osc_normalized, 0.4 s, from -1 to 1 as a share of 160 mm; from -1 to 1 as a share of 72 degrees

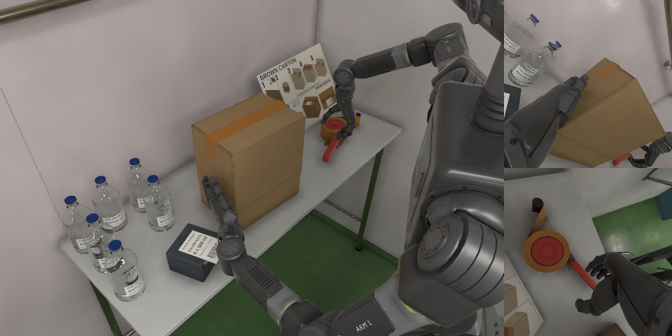R 323 -605 873, 56 7 -83, -82 -10 -56, 59, tips 15 10 124, 21 85 125, 4 83 126, -12 83 122, -27 85 109. L 486 -126 943, -19 -98 0, -98 19 0, 29, tips 56 -104 75, 27 -143 97, 4 -153 102, -18 -145 98, -40 -123 85. Base. Camera 152 639 1705, 28 -72 -64, -94 -35 -2

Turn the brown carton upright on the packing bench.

[-0.004, 0.001, 0.052, 0.000, 0.000, 0.000, -0.21, 0.000, 0.000, 0.000, 0.000, 0.000, 0.000, 0.000, 0.000, 0.000, 0.000, 0.000, 0.000, 0.000, 0.000, 0.000, 0.000, 0.000, 0.000, 0.000, 0.000, 0.000, 0.39, 0.000, 0.000, 0.000, 0.000, 0.000, 0.000, 0.000, 0.000, 0.000, 0.000, 0.000, 0.000, 0.000, 0.000, 0.000, 0.000, 0.000, 0.000]
